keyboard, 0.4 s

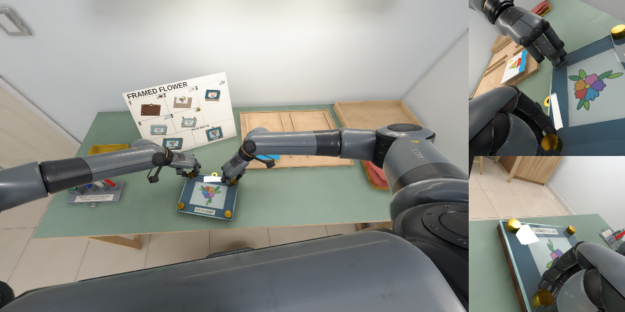R 0 667 311, 0 100 1, -87 0 -49, 15, tips 15 32 123, 25 64 124, 6 62 123, -13 40 59. L -184 668 342, -1 100 0, -95 -1 -31, 14, tips 16 -31 123, 25 -63 125, 6 -60 123, -13 -40 60. Base. Head -9 57. Camera 1470, 0 84 54, 100 0 0

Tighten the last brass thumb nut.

R> a1 e35 x14 ring 0 2 -2 L> d1 s1 e35 x14 thumb 0 4 3 index 0 -1 1 middle 0 -1 1 ring 0 -1 -2
